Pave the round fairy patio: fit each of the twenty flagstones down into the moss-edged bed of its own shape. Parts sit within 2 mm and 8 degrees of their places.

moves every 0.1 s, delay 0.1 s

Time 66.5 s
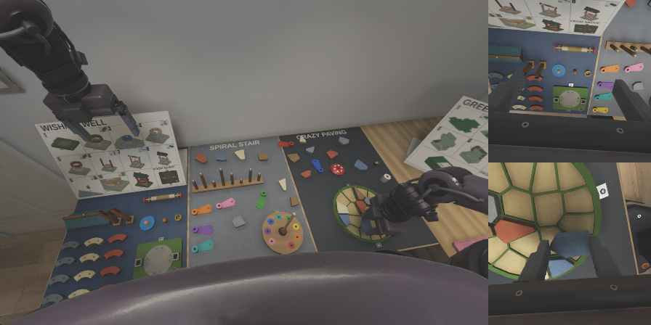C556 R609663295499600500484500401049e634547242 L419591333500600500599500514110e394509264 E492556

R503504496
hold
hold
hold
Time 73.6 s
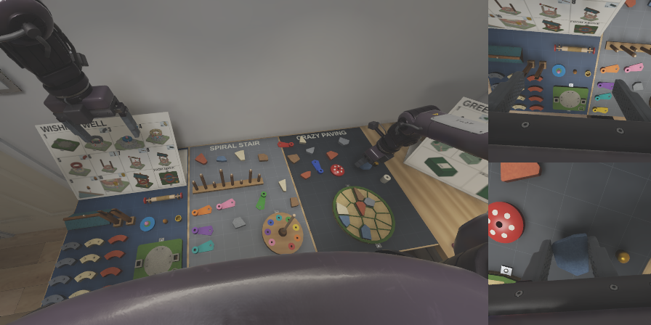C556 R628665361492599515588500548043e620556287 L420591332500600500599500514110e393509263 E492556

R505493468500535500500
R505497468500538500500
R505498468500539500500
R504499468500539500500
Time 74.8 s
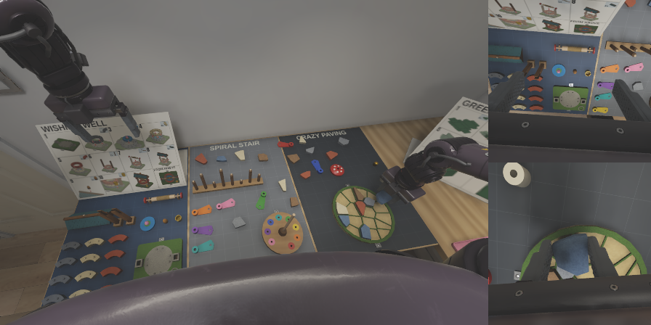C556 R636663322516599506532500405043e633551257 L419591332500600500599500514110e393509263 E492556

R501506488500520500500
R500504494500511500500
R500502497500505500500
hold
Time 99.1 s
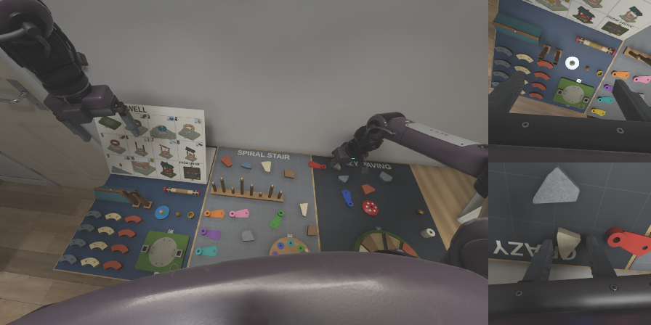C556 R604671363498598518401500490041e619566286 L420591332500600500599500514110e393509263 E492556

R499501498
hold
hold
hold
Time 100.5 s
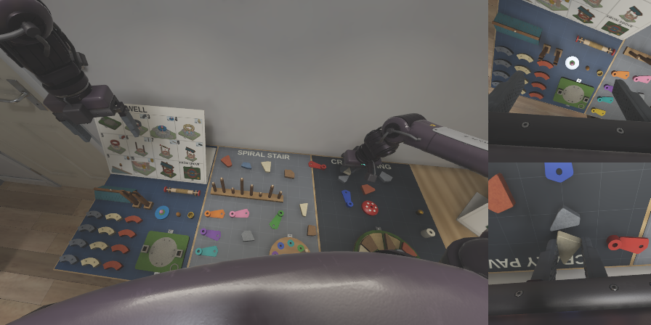C556 R607661347502598518401500513028e628559272 L420591332500600500599500514110e393509263 E492556

R509500448500516500500
R509500449500515500500
R509499449500515500500 L499500499
R509499448500516500500
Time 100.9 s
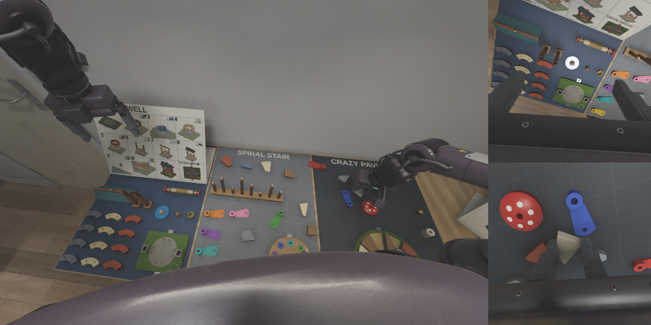C556 R612661325507598517407500536028e633550257 L420591332500600500599500514110e393509263 E492556

R510499448500516500500e502481471
R509500448500516500500e499480473
R509500449500516501500e497479476
R509500447499515500500e496479475
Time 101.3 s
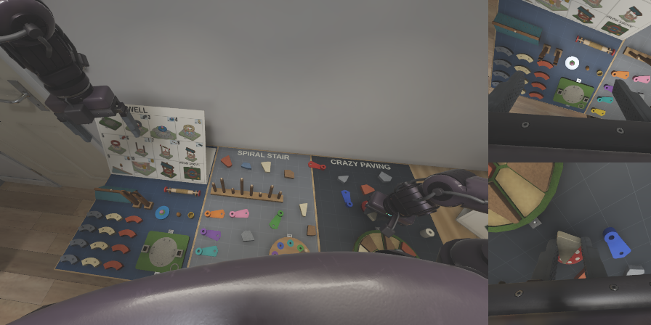C556 R616662302511598515419500559028e633540244 L420591333500600500599500514110e393509264 E492556

R509498449500515500500e494479477
R509500448500516500500e493480478
R510500448500516500500
R510499449500516500500
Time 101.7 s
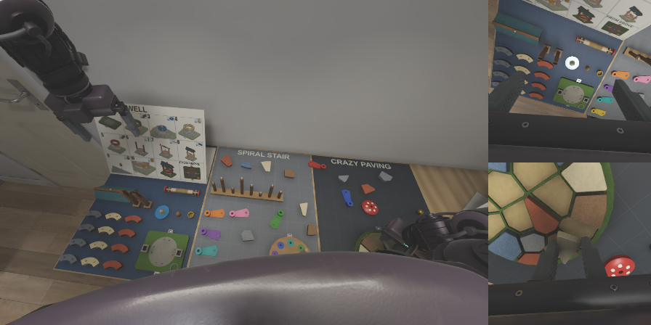C556 R620661279513598511435500576028e631530233 L420591333500600500599500514110e394509264 E492556

R509500448500515500500
R509501450500515500500
R507503458500516500500
R506506467500515500500e498500492
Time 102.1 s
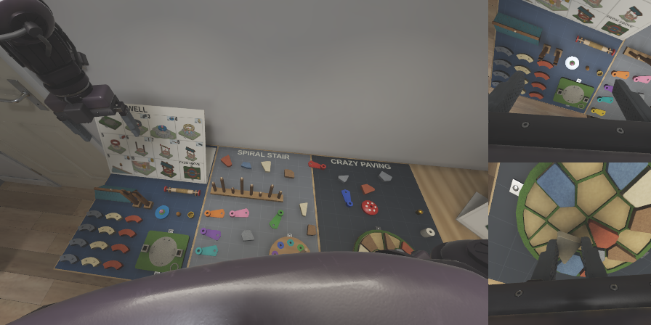C556 R625662257516598508456500590028e627522227 L420591333500600500599500514110e394509264 E492556

R504507479500512500500
R502507489500509500500
R500504496
R499501498
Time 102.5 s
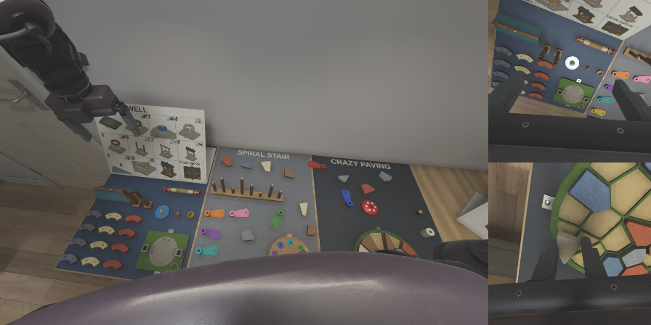C556 R627665247517598505474500597028e627523225 L419591333500600500599500514110e394509264 E492556

hold
hold
R500506499
R500513500500499500500
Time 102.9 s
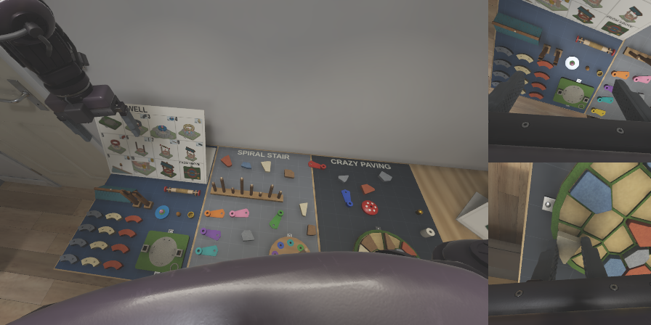C556 R627665247517598505474500597028e627524225 L420591333500600500599500514110e394509264 E492556

R500512501
R500507500500500500510
R499503499500500500507
hold
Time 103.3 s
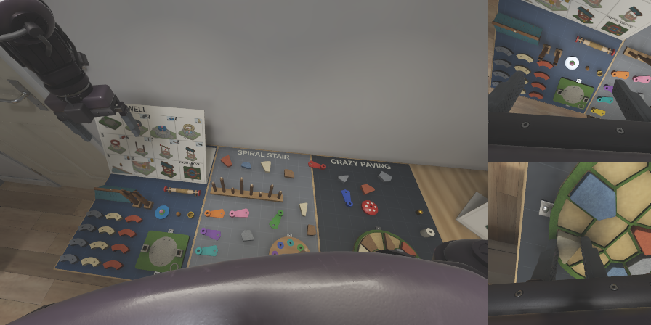C556 R627670247517598504474500597028e629528228 L419591333500600500599500514110e393509264 E492556

hold
hold
hold
hold
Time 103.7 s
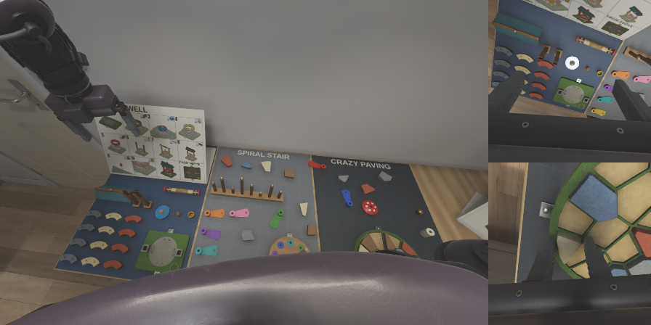C556 R627671247517598504474500596035e630528228 L420591333500600500599500514110e394509264 E492556

hold
R499490499
R498482500501499500513
R490483506500492501500
R481487513499484502500
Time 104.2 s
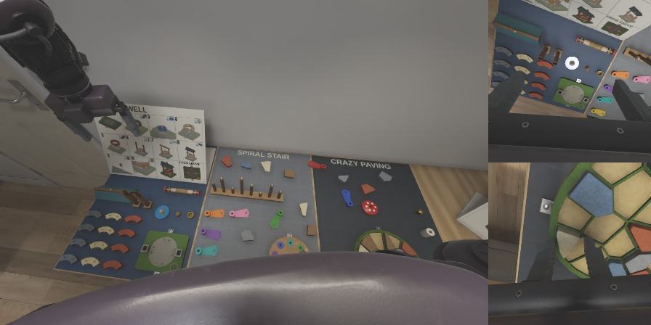C556 R626667247517598505473500596035e628525226 L419591333500600500599500514110e393509264 E492556

R473493519499475502500
R469497522499468502500
R467499524499463502500
R466499524498459501500e507509513
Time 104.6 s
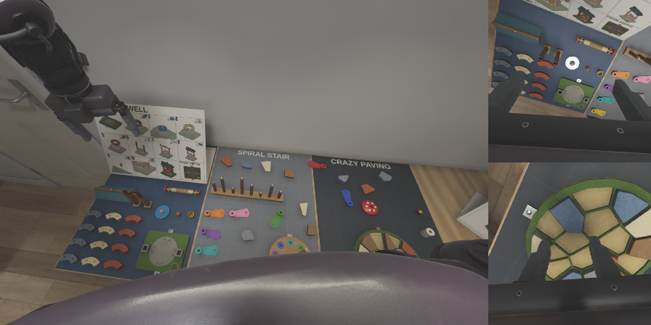C556 R616663255511599508440500580048e628523229 L420591333500600500599500514110e394509264 E492556

R466499524498458501500e507512514
R467500524498458501500e507515517
R466500523498458501500e507518518
R466499523497458500500
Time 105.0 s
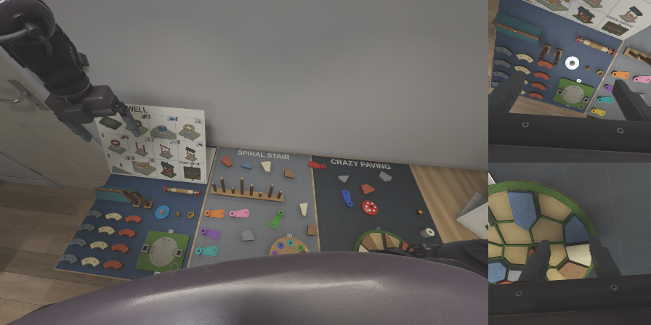C556 R601663267503599510404500528048e631529235 L420591333500600500599500514110e394509264 E492556

R467499524497458500500
R467500524498458499500
R467500524498458499500
R466499524498458499500
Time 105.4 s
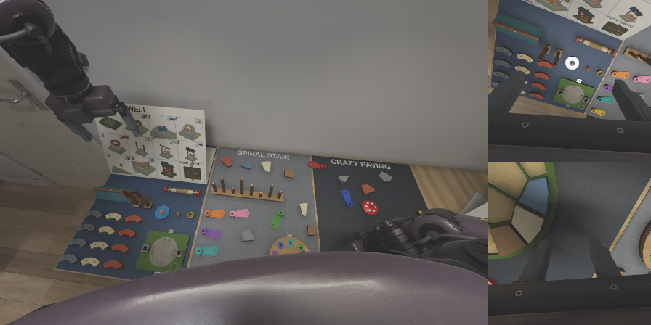C556 R586663277498600506407500464048e634539246 L420591333500600500599500514110e394509264 E492556

R467499524498458498500
R468500523498459497500
R472501519499464497500
R479501515499470498500
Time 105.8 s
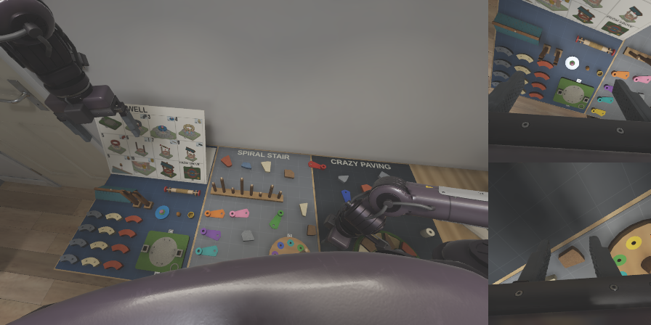C556 R571663288498600501448500414048e632555262 L420591333500600500599500514110e394509264 E492556

R486501509499479499500
R491501505500489499500
R496500501501496500500
hold
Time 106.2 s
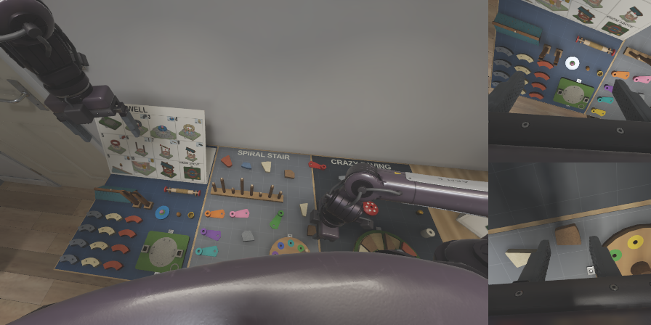C556 R564664293500600500479500402048e628563270 L420591332500600500599500514110e394509263 E492556

R501500499500500500500
hold
R500502499
R500512499500500500500
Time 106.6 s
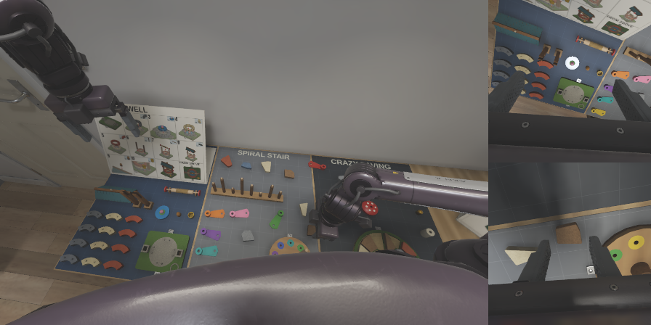C556 R564664294500600500481500402048e628563271 L420591332500600500599500514110e394509263 E492556

R500522500500499500500e495507508
R500520500
R500512500
R500506498
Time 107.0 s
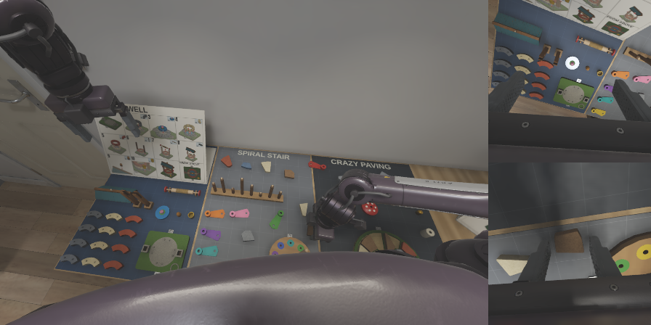C556 R564672294500600500481500402048e627566273 L420591332500600500599500514110e394509263 E492556

hold
hold
R500499499500500500481
hold
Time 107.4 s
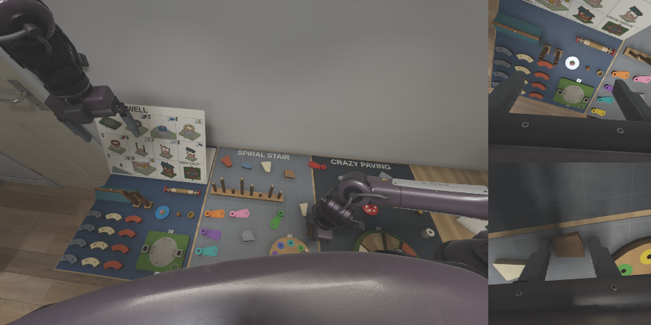C556 R564673294500600500482500402048e626566273 L420591332500600500599500514110e394509263 E492556

R500500500
hold
hold
hold
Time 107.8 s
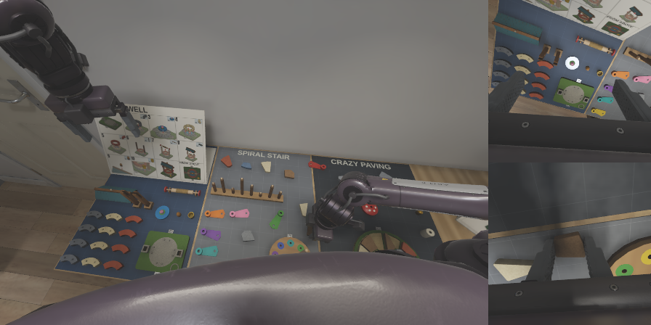C556 R564673294500600500481500402036e626566273 L420591332500600500599500514110e394509263 E492556

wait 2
R500490499500500500490
R501481497
R508477492500501500500
R518476485500503500500
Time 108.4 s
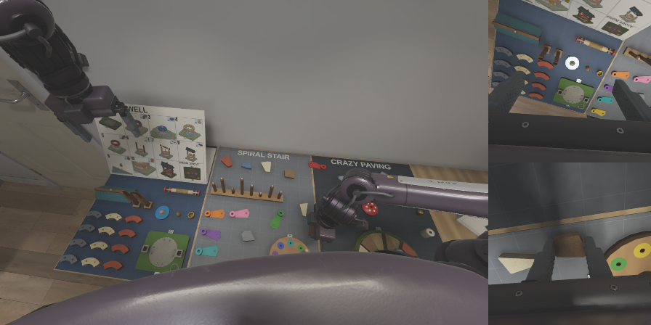C556 R565668293500600500481500402036e627564271 L420591332500600500599500514110e394509263 E492556

R528483475500503500500
R536492467500503500500
R539497465500503500500
R540499465500503500500
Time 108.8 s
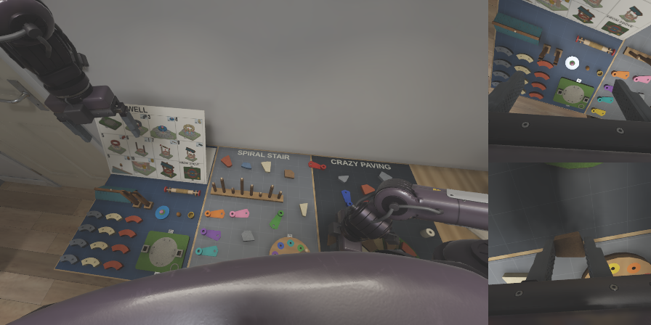C556 R578662282500600500477500403036e633551257 L420591332500600500599500514110e393509263 E492556

R539500465500503500500e498462462
R539500466500503500500
R539499465500504500500
R540499465501504500500
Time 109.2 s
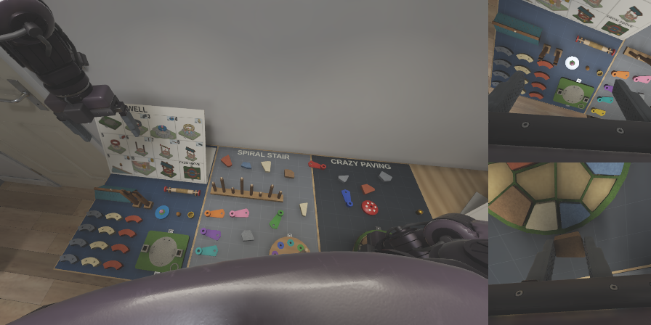C556 R596662267500600500472500404035e632533240 L420591333500600500599500514110e394509264 E492556

R539500465501503500500
R538501466500503500500e492482486
R532503471500503500500
R524506478500503500500
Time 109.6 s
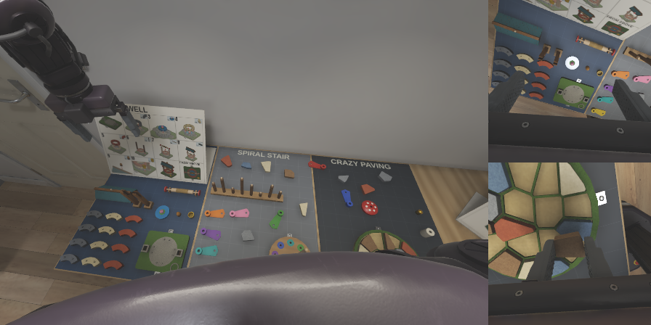C556 R613662252500600500467500406035e628521232 L420591333500600500599500514110e394509264 E492556

R515508485
R507507493500501500500
R503504497500501499500
hold
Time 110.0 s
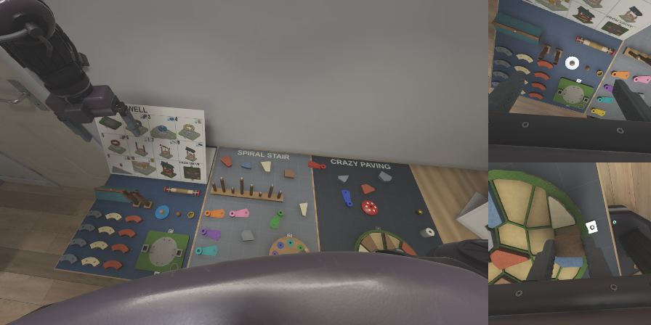C556 R619666247500600500464500407035e628522232 L419591333500600500599500514110e394509264 E492556

R499499499500500500500
hold
hold
R499507499
R499514499
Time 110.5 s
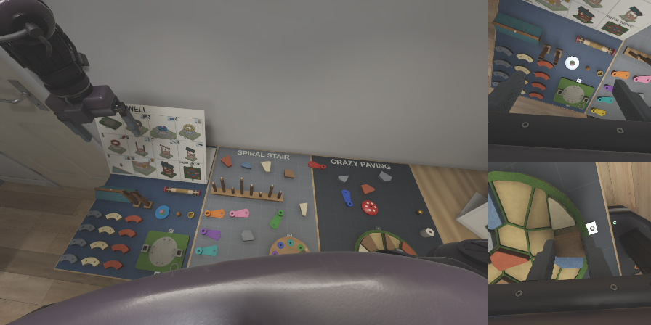C556 R619666247500600500464500407035e628522233 L420591333500600500599500514110e394509264 E492556

R500513500
R500508499500501500510
R499503498500501500507
R499500499
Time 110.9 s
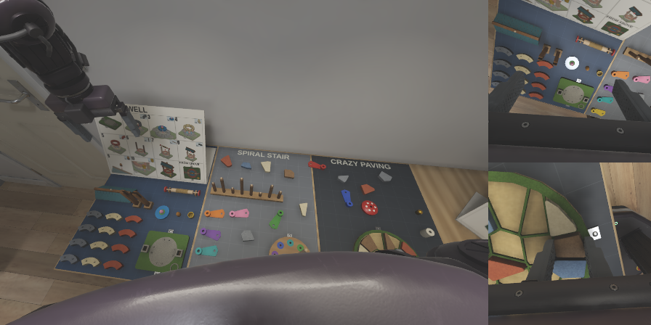C556 R619671247500600500463500407035e630527236 L419591333500600500599500514110e393509264 E492556

hold
hold
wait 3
R499490499
R498482500500499500518
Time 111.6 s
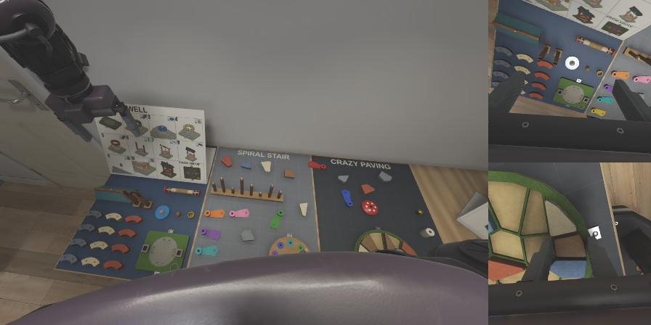C556 R619671247500600500463500407042e630527236 L419591333500600500599500514110e394509264 E492556

R490482510500496500500
R480486522500494500500
R472492531500493500500e503507502
R467497536500492500500e507517508
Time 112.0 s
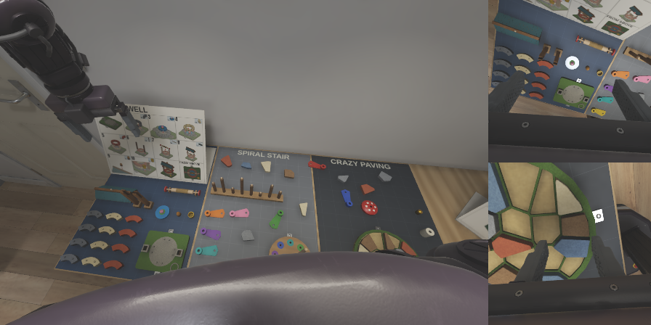C556 R615664252500600500469500405060e629522234 L420591333500600500599500514110e394509264 E492556

R465499539500492500500e509524516
R465499539500492500500e509528521
R465499538500492500500e508532526
R465500538500492500500e507534528
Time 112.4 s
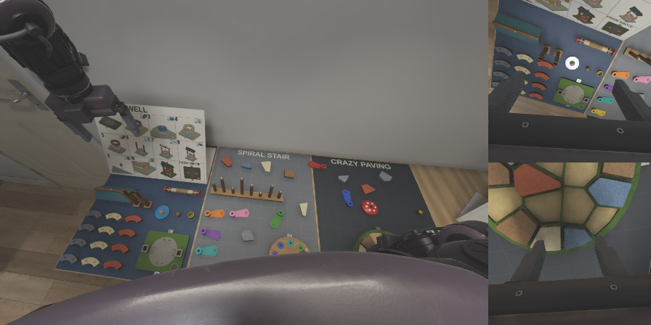C556 R600663269500600500481500402060e632531239 L420591333500600500599500514110e394509264 E492556

R465500538501492500500
R465500539501492500500
R465500538500492500500
R465499539500493499500
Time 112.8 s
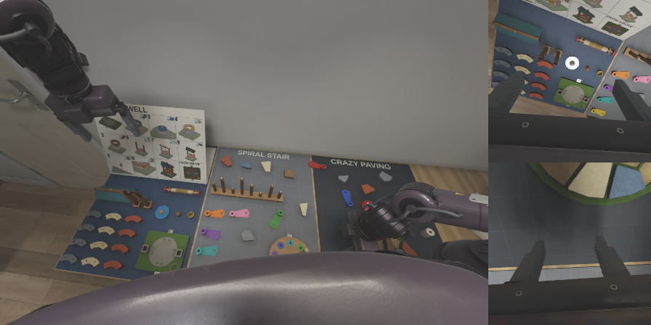C556 R584663287500600500493500400060e634547253 L420591333500600500599500514110e394509264 E492556

R465499538500492499500
R466499537500492500500
R471500531500492500500
R477501524500492500500
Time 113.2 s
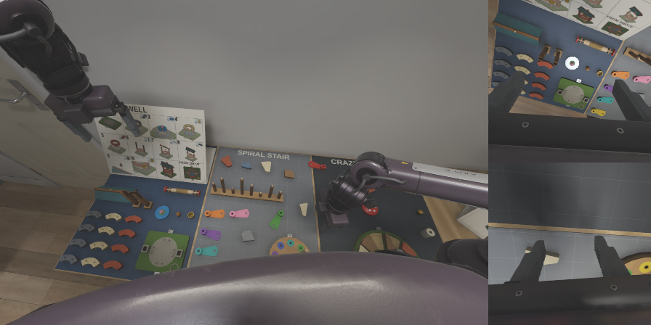C556 R569663304500600500505500400060e628562271 L420591332500600500599500514110e394509263 E492556

R484501516500494500500
R491501508500496500500
R497500503
hold
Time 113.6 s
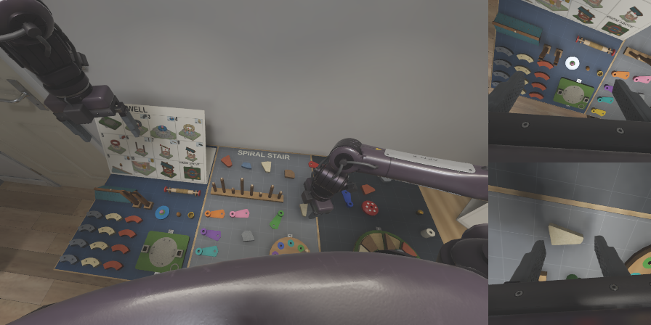C556 R562664312500600500515500401060e622568280 L420591332500600500599500514110e394509263 E492556

hold
R500500499
hold
R500506499
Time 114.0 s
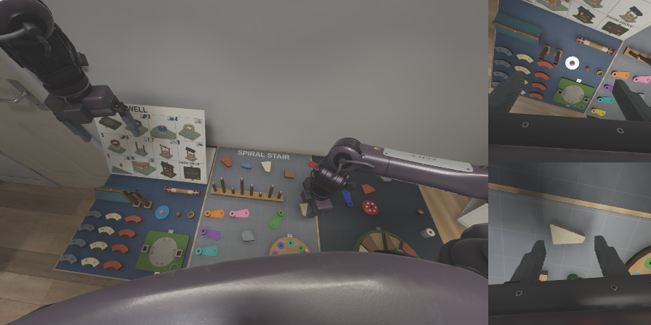C556 R561664312500600500515500401060e622568280 L420591332500600500599500514110e394509263 E492556

R499518500
R498522500
R499517500
R500509499501500500481e498501503
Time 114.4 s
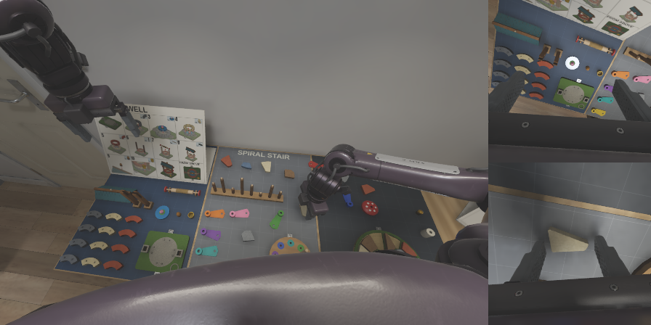C556 R561671313500600500515500401060e621571281 L420591332500600500599500514110e394509263 E492556

R500504498
hold
hold
hold
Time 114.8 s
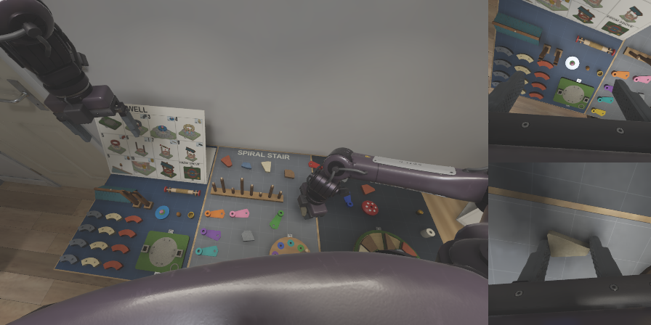C556 R561673313500600500515500401049e620571282 L420591332500600500599500514110e394509263 E492556

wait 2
R500490499500500500490
R501481498500499500500
R508476492500493500500
R517476484500488500500
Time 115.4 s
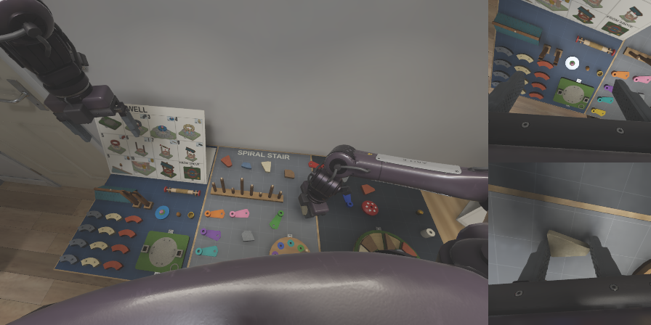C556 R561669312500600500516500401048e621569281 L420591332500600500599500514110e394509263 E492556

R528483476500486500500
R536492469500485500500
R538497465500485500500
R539499465500485500500
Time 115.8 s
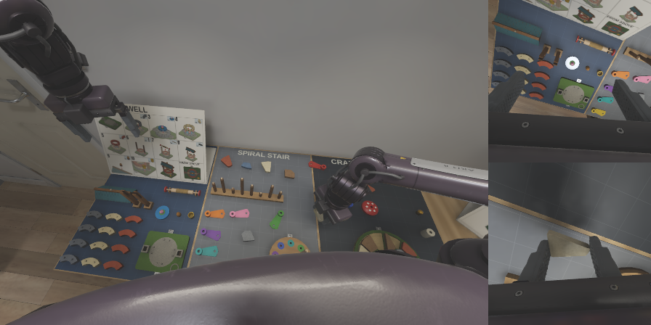C556 R573662303500600500536500407048e630559268 L420591332500600500599500514110e394509263 E492556

R539500466499486500500
R539499466500486500500
R538499466500485501500
R538499466500485500500e497470468
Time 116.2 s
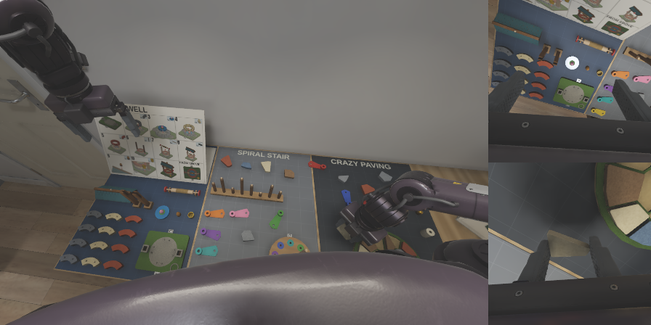C556 R590662288500600500555500417048e634544250 L420591332500600500599500514110e394509263 E492556

R539500466500485500500e495472470
R539500465500485500500
R539499465500485500500
R539499466501485500500
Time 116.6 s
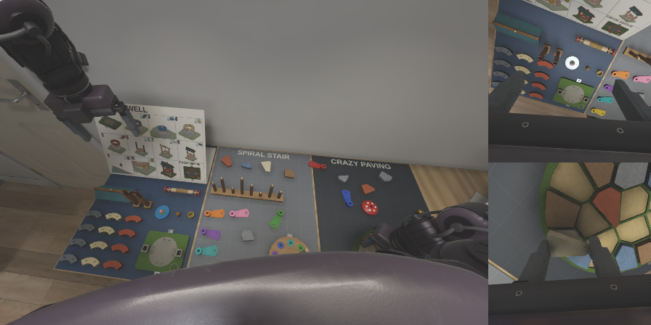C556 R608662273500600500573500431048e631530237 L420591333500600500599500514110e394509264 E492556

R538500467501485500500
R537501467500485500500
R531503471500485499500
R524506478500486499500e500500501
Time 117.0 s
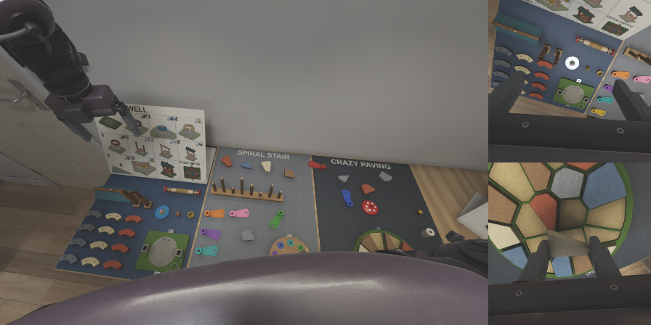C556 R625662259500600500587500450048e628521233 L420591333500600500599500514110e394509264 E492556

R515508486500489500500e503505502
R506507493500492500500
R501504497500495500500
hold
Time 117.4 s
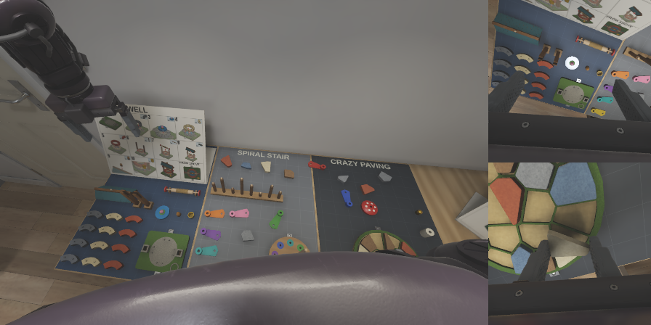C556 R632666252500600500594500466048e629523234 L419591333500600500599500514110e393509264 E492556

hold
R499499498
R499500498
R499506499
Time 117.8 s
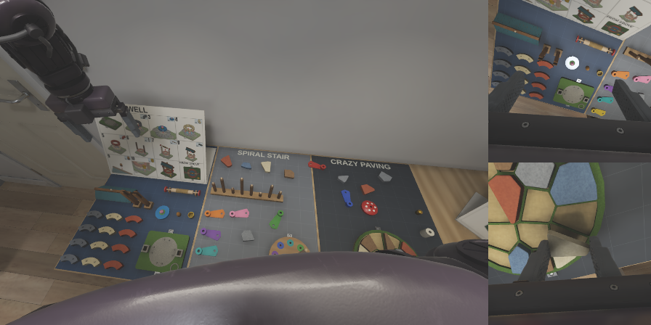C556 R633666252500600500595500468048e629523234 L419592333500600500599500514110e394510264 E492556

R499513500
R500512500
R500507499500500500510
R499503499500500500507
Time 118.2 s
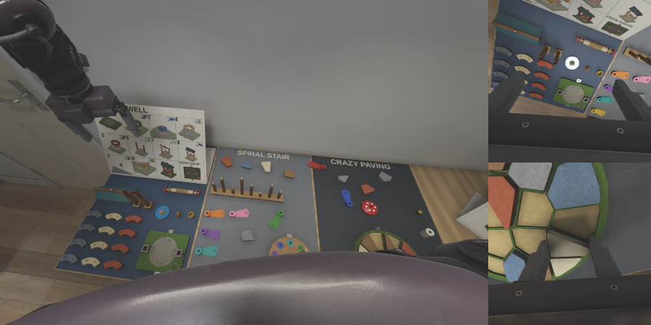C556 R633671252500600500595500467048e630527237 L419591333500600500599500514110e393510264 E492556

hold
hold
hold
hold
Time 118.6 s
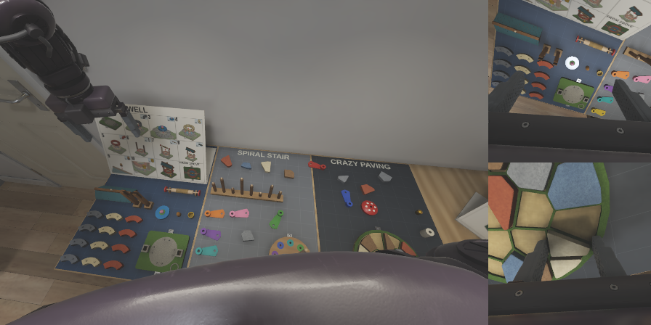C556 R632671252500600500595500468055e631528237 L419592333500600500599500514110e394510264 E492556

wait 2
R499490499
R498481500500499499493
R490481509500493499500
R481486521500486500500
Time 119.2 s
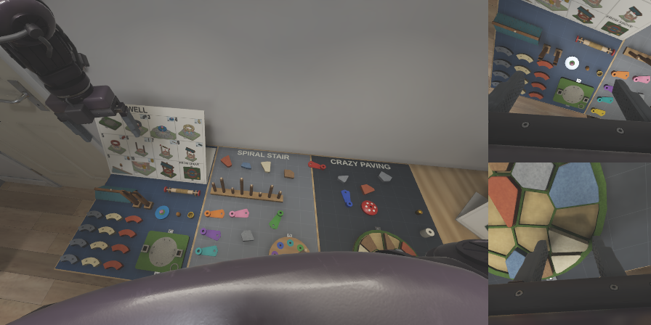C556 R632667252500600500595500468055e629524235 L419591333500600500599500514110e393510264 E492556

R475492531500483500500e501504504
R471497537500482500500e504512507
R468499539500482500500
R468499539500483500500
